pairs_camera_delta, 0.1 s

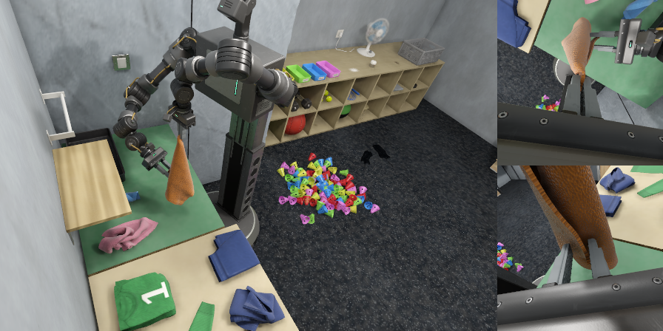R -354 35 1426, 73 68 6, -47 56 -68, 24. L -271 -123 1274, -15 71 69, -73 -55 41, 3. Base. Camera 2058, 15 -71 -69

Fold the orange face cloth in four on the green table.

R: position x=+0 y=+0 z=+0 | L: position x=+0 y=+0 z=+0 rotation rx=+0.0 ry=+0.1 rz=+0.1 grip=-3 | base forward=+0 left=+0 turn_left=+0.0
